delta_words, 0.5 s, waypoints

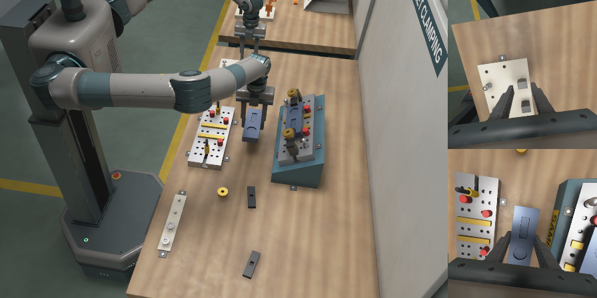R 116 1004 1091, 0 100 0, 99 0 -17, 58. L 118 1004 1520, 0 100 0, 98 0 -17, 46. Base. Camera 1936, 1 72 69, 100 -1 0

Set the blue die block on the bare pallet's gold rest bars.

R left 33 up 20 away 2 ccw 36 close 10 L right 0 B500500500
